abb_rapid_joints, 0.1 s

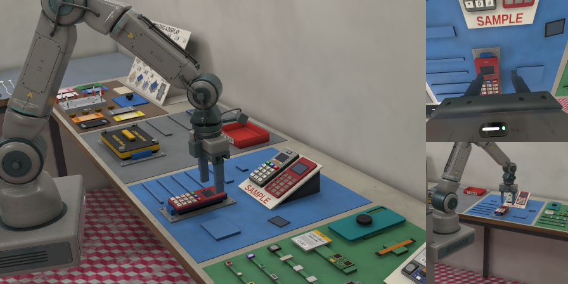R joints 1 21 -15 112 7 48 -39, 496 -107 69, 0 0 -100, 32 -95 0, 62. Torso joints 410. Base. Camera 335 -1283 631, 13 92 -36, 98 -17 -7
MoveAbsJ [1.0,20.8,-15.4,112.5,7.2,47.8,-39.1], vmax, fine, tool0;
g_MoveTo 61.6;
Set_torso [409.7];
Set_base [0.0,0.0,0.0];

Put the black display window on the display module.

MoveAbsJ [4.6,25.6,-14.9,103.6,8.0,52.0,-43.4], vmax, fine, tool0;
g_MoveTo 61.7;
Set_base [0.1,0.0,0.0];
